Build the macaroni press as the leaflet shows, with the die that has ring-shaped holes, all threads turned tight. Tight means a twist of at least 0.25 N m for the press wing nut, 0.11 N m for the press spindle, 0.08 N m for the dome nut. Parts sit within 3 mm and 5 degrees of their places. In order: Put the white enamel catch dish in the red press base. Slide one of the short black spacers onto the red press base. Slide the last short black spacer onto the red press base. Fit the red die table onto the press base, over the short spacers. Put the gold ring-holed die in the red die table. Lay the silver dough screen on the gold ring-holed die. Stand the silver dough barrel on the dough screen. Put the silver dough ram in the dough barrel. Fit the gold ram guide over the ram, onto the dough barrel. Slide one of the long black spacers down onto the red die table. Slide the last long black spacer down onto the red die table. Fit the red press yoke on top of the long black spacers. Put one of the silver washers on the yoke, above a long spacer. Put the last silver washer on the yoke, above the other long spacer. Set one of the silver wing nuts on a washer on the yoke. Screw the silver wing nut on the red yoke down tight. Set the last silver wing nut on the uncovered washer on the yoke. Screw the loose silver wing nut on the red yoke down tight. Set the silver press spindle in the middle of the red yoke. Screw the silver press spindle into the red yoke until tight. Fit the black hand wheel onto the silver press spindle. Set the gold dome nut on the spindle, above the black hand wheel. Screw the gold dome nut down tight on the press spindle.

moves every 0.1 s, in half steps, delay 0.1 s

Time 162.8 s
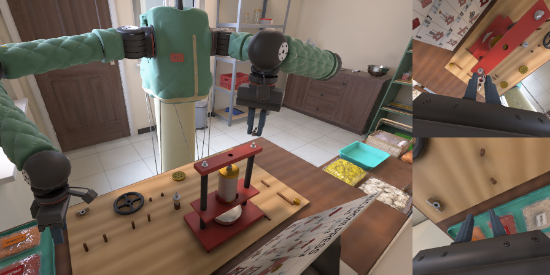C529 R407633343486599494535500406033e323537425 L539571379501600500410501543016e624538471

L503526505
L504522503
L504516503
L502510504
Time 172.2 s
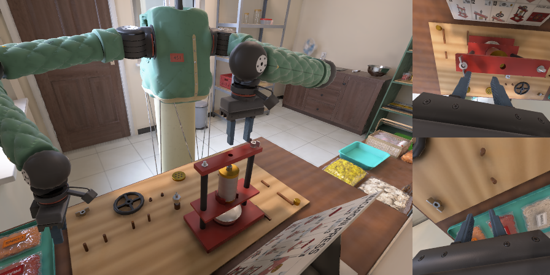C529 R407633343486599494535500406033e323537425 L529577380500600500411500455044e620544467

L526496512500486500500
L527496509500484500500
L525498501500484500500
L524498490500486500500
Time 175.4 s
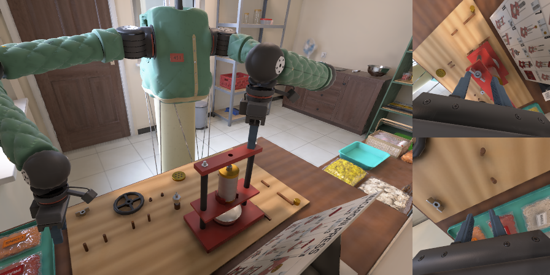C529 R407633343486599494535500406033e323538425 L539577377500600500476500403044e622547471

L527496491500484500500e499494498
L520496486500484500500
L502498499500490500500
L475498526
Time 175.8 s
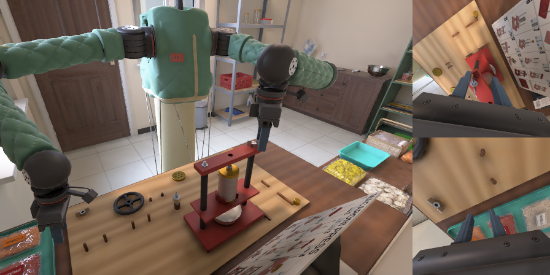C529 R407633343486599494535500406033e323537425 L544577375500600501487500401044e623546471

L469504537
L483512524
L498512510
L502506504
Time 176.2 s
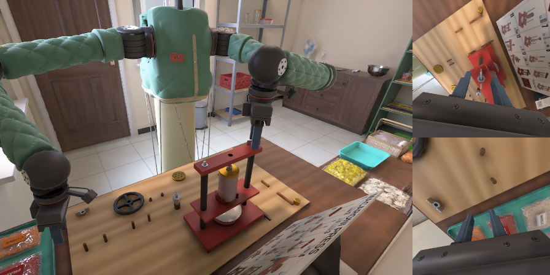C529 R407633343486599494535500406033e323537425 L539579380500600500487500401044e623548472

hold
L501498502500500500460
L501496502500500500460
L502496504500500500460
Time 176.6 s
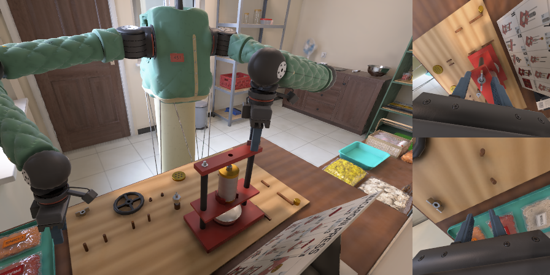C529 R407633343486599494535500406033e323537425 L540580380500600500487500401029e623548472

hold
hold
hold
L500496504500546500500
L500496504498592501500
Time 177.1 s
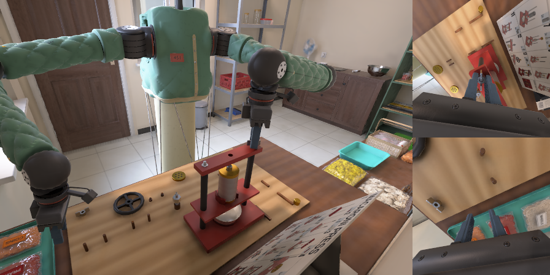C529 R407633343486599494535500406033e323537425 L540580380500600500484500401015e623548472

L500498504498612501500e496486493
L502498504500614500500
L502498504500614500500
L502498504500616500500e494488492
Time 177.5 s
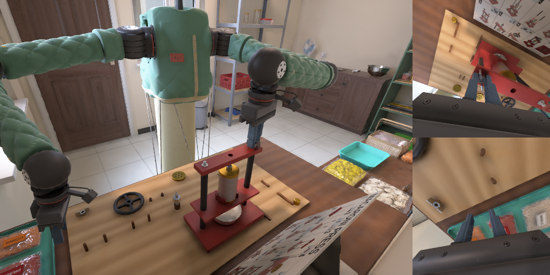C529 R407633343486599494535500406033e323538425 L539580380499600500418500443015e624545472

L502498504500614500500
L502498504500614500500
L501498502500614500500
L501498502498614501500e494490492
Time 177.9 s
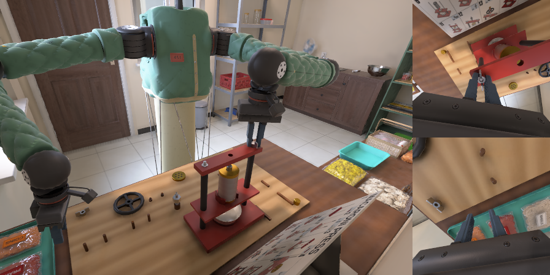C529 R407633343486599494535500406033e323537425 L540580380500600500403500523015e625543472

L499498503498616501500
L499498503498616501500
L499498503500614500500e490494489
L500498504500612500500
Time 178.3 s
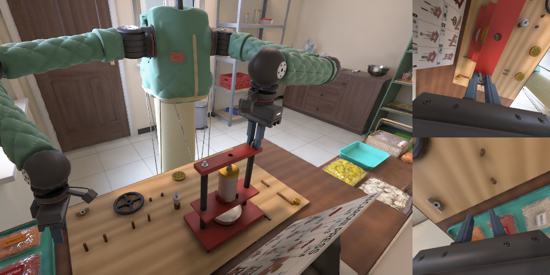C529 R407633343486599494535500406033e323537425 L540580380500600500452500588015e625540472

L500498504498612501500
L500498504498598501500e495496494
L500498504500564500500
hold
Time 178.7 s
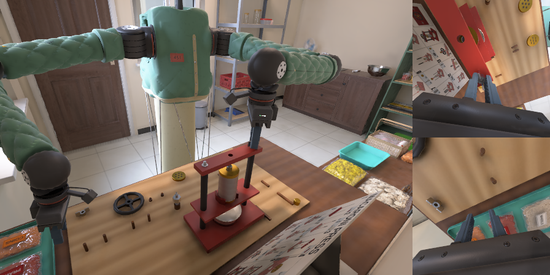C529 R407633343486599494535500406033e323538425 L540580380500600500522500598015e626538472

hold
hold
L500498504500504500527
hold
hold
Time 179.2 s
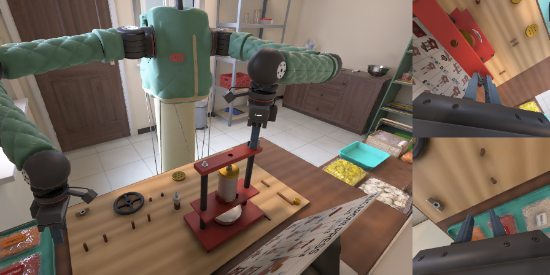C529 R407633343486599494535500406033e323538425 L540580380500600500526500596019e625538472

hold
hold
hold
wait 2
R513482500502488499503 L501472502
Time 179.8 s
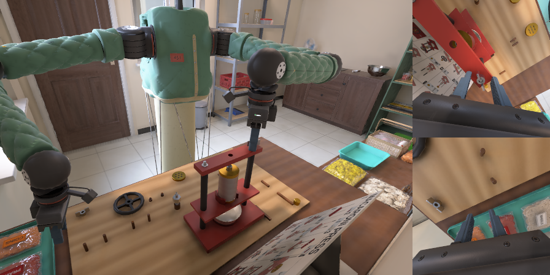C529 R407633343486599494535500406033e323538425 L539580380500600500528500596042e625538472

R528470498504476498504 L496450502
R536460496505468496500 L471444501499494503500
R538460495504466494500 L444454499499488507497
R539458494504466494500 L413472495500482509500
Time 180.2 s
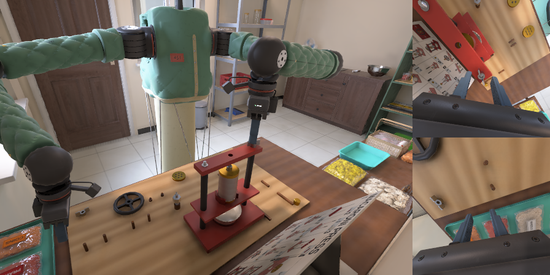C529 R412627342489599495551501414037e325536424 L535572379498600500525501597042e622535469

R538460497505468496503 L397488494499478512500e442510448
R539460494505468496500 L388498494499476512500e437516448
R541460493505468496500 L391496495500476513500e436520451
R547460495505468496500 L391498495500476513500e435524454
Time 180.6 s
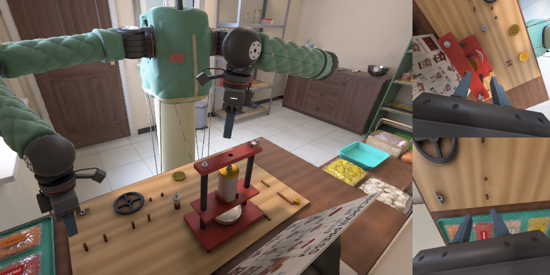C529 R420620340494600496570501429040e328534420 L514570377491600499509502600039e611537460

R556462495504466494503 L391500495499476512500e431524454
R565468493504466494500 L395508495498480510500e429522455
R573472489505470496500e560498455 L397516494498482510500e432526460
R566482490505478497500 L408526494498484510500e434532465
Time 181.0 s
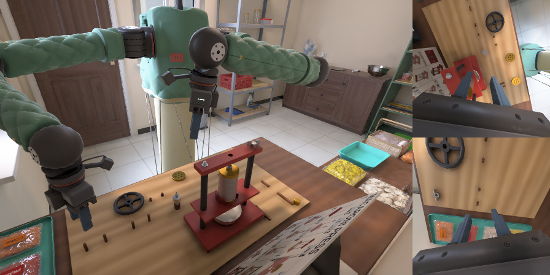C529 R432613338499600498585500448043e336533414 L491571376484599497493502600039e599540451

R557488490503484496500 L411534495500486509497e433536468
R531496496 L420542496498490505500e438536472
L424548499497494504500e439538476
L424552499499494503500e438536477
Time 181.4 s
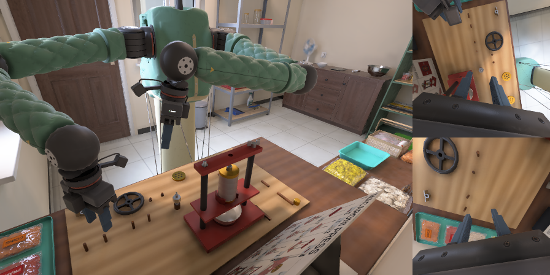C529 R442612336500600500590500456043e341533411 L473580374479598495484502599036e587547446

R500494504 L426550498500494504500e437538480
L429552497500494504500e438536481
L434552497497494504500
L431554496497494504500
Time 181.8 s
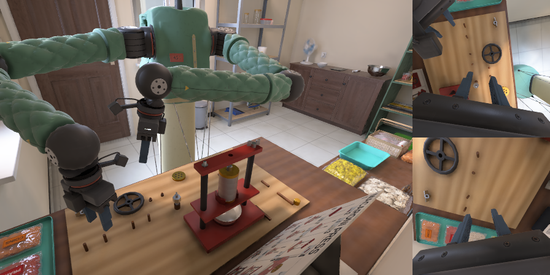C529 R441612336501600500590499456043e341533411 L457591373477597494479501598036e575553442

L430552498499494503500
L429552497499494503500
L428550497500494504500
L430552498500494504500
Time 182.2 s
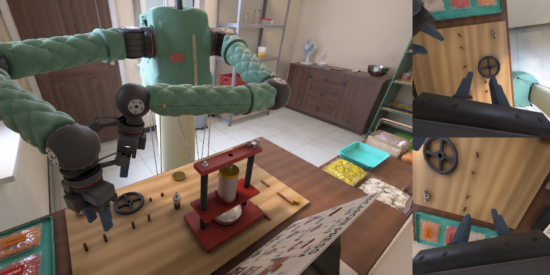C529 R442612336501600500590500456043e341533411 L442603372476597492475501597036e562560440

L430552498497494504500
L432552497497494504500e426532494
L429550497499494503500e422528496
L431550496499494503500e421528498
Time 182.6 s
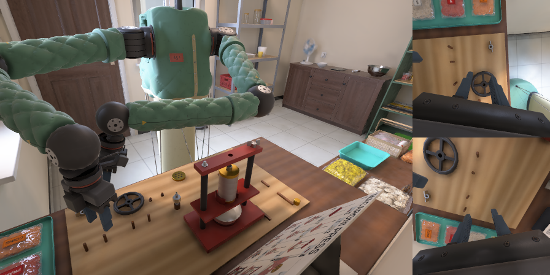C529 R442612336501600500590500456043e341533411 L427615371474596491471501596036e549566439

L428552497500494504500e420530501
L432550497497494504500
L437548498497494504500
L448536499499494503500
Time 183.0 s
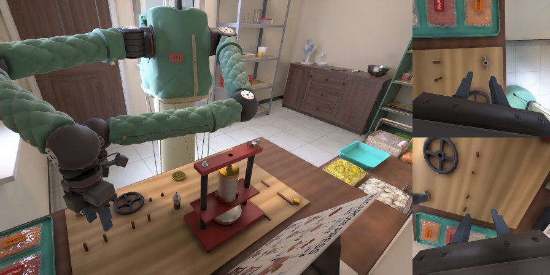C529 R441612336501600500590500456043e341533411 L412627370472595490467500594036e535571439

L464524500
L483510502
L495500503
hold
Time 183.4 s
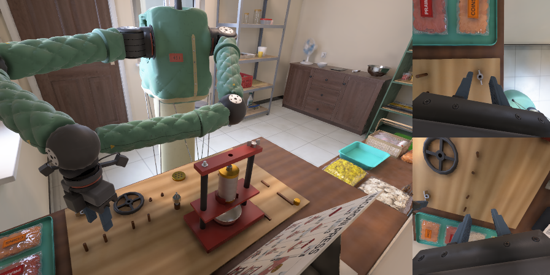C529 R442612336501600500590499456043e341533411 L405632369472595489465500594036e530573440

hold
L503520505
L505542506498502501500
L504550505
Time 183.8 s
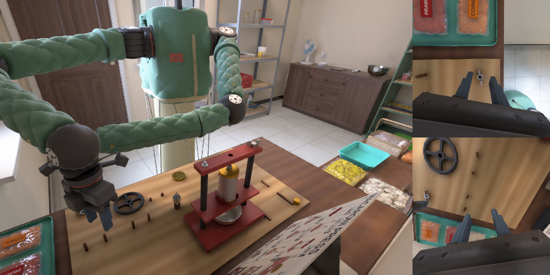C529 R442612336501600500590499456043e341533411 L405635369471595489465500594036e530576441

L504540503500502500500
L502520504
hold
hold
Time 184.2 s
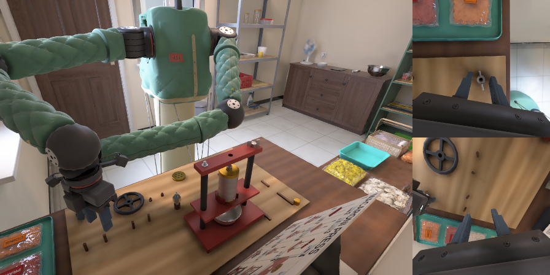C529 R441612336501600500590500456043e341533411 L406642369471595490466500594036e529579442

L499496503500500500463
hold
hold
hold
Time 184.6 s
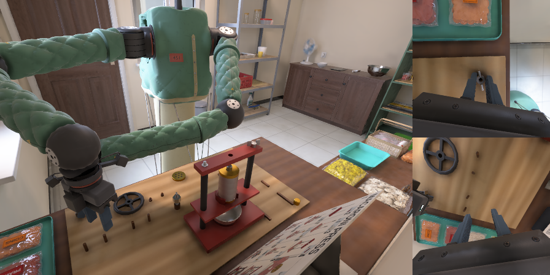C529 R442612336501600500590499456043e341533411 L405642369471595490466500594015e529579442

hold
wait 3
L504472503
L508448503e500476491
L535432499500498500500e525468488
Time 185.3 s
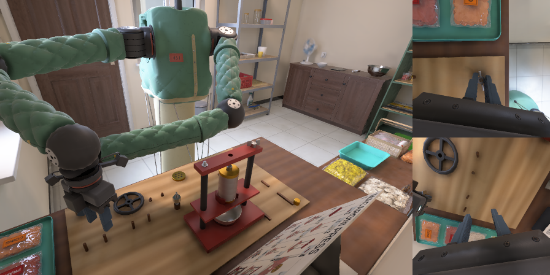C529 R441612336501600500590499456043e341533411 L406637369471595490466500594015e530576441

L564430494500496500500
L584428490500494500500
L589430490500494500500
L590436489500494500500
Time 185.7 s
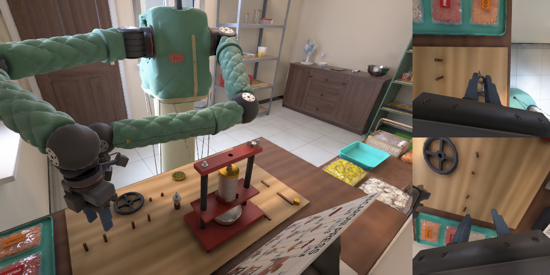C529 R442612336500600500590500456043e341533411 L422623367471595488463500593015e546570440

L590436489500494500500e563474502
L589434490500494500500e562472503
L589434490500494500500e560470504
L590434489502494499500
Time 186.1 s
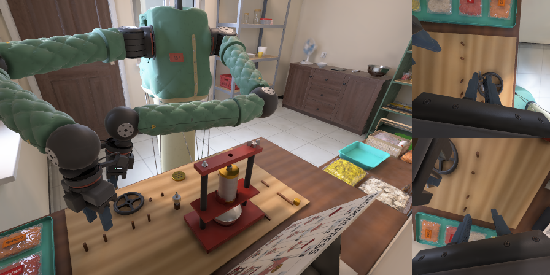C529 R441612336501600500590500456043e341533411 L440610364472595486458501591015e562564441

L593432490502494499500
L590434489500494500500
L590436489500494500500
L589434490500494500500
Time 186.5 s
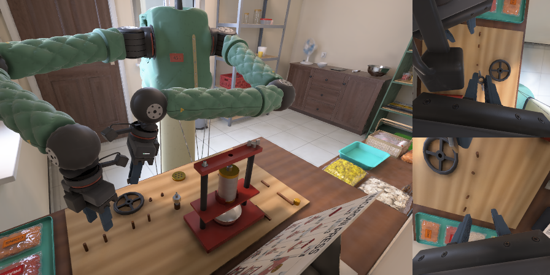C529 R442612336501600500590500456043e341533411 L460597361473595485454500589015e577558444

L590432489500494500500e548468512
L589434490500492500500e546468513
L592434488500492500500e545468514
L591436491500494500500
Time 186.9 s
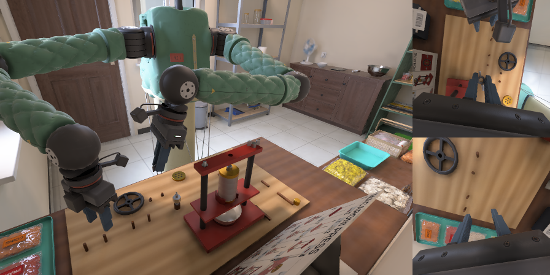C529 R442612336501600500590500456043e341533411 L478584359473595484450500586015e589551448

L593432490500494500500
L589434490500494500500
L584440490502494499500
L566466494502496499500
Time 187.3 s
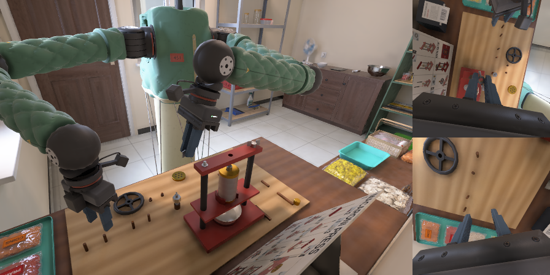C529 R442612336501600500590500456043e341533411 L497570356474595483446500584015e600544453

L545490496500496500500
L522502500
hold
hold
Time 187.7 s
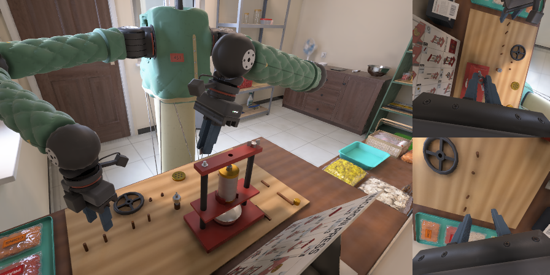C529 R442612336501600500590500456043e341533411 L503570355474595483444500583015e603544455

hold
L502510504
L504524503
L504528503e492514497
L502524504
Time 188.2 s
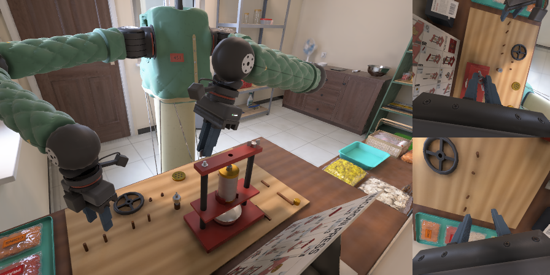C529 R442612336501600500590499456043e341533411 L503573355474595483444500583015e603546455

L500518504
L500514504
hold
L502500504
